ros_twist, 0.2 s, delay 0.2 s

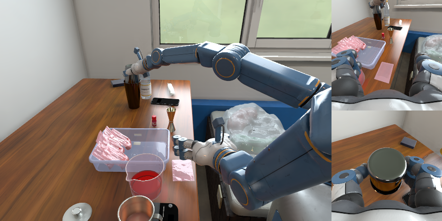R 702 -649 949, 73 -51 -46, -57 -82 0, 56, tips 0 -40 115, 20 36 117, -10 40 117. L 403 -147 918, 38 -89 -24, -92 -39 0, 111, tips 0 67 116, 15 -66 117, -15 -66 117. Camera 457 319 1260, 8 -88 -47, -100 -8 -1

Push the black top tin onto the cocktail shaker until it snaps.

right_twist: {linear: {x: -0.002, y: -0.001, z: -0.007}, angular: {x: 0.00, y: 0.00, z: 0.00}}
right_gripper: {position: 0.041}
right_thumb: {thumb_x: 0.000, thumb_y: -0.010, thumb_z: 0.005}
right_index: {index_x: 0.004, index_y: 0.009, index_z: 0.005}
right_middle: {middle_x: 0.000, middle_y: 0.008, middle_z: 0.005}
left_twist: {linear: {x: 0.000, y: 0.000, z: 0.000}, angular: {x: 0.00, y: 0.00, z: 0.00}}
left_gripper: {position: 0.110}
left_thumb: {thumb_x: 0.000, thumb_y: 0.000, thumb_z: 0.000}
left_index: {index_x: 0.000, index_y: 0.000, index_z: 0.000}
left_middle: {middle_x: 0.000, middle_y: 0.000, middle_z: 0.000}
